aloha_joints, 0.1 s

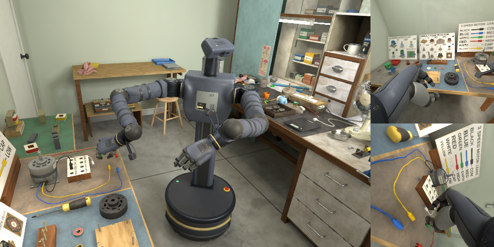R joints 91 43 -99 82 48 -113 78, 567 -411 72, -41 -39 -83, 58 -81 9, 8, tips 15 31 124, 15 64 125, 7 44 74, -10 40 66, -21 39 59. L joints 84 9 -52 44 90 -62 3, 725 -24 216, -14 -56 -82, -86 48 -18, 8, tips 15 -30 125, 15 -62 125, 6 -44 74, -10 -40 66, -21 -39 60. Torso joints 580. Base. Camera 1433 116 722, -89 -16 -43, -20 98 4
[1.462, 0.162, -0.916, 0.761, 1.579, -1.082, 0.058, 0.08, 0.015, -0.030, 0.125, 0.015, -0.062, 0.125, 0.006, -0.044, 0.074, -0.010, -0.040, 0.066, -0.021, -0.039, 0.060, 1.581, 0.750, -1.734, 1.435, 0.846, -1.967, 1.354, 0.09, 0.015, 0.031, 0.124, 0.015, 0.064, 0.125, 0.007, 0.044, 0.074, -0.010, 0.040, 0.066, -0.021, 0.039, 0.059, 0.580, 0.000, 0.000, 0.000]

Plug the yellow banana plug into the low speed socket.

[1.451, 0.165, -0.917, 0.768, 1.577, -1.075, 0.055, 0.08, 0.015, -0.030, 0.124, 0.015, -0.063, 0.125, 0.006, -0.043, 0.074, -0.010, -0.040, 0.066, -0.021, -0.039, 0.060, 1.582, 0.659, -1.818, 1.338, 0.905, -1.989, 1.287, 0.09, 0.016, 0.030, 0.124, 0.015, 0.064, 0.125, 0.006, 0.044, 0.074, -0.010, 0.040, 0.066, -0.021, 0.039, 0.059, 0.587, 0.000, 0.000, 0.001]
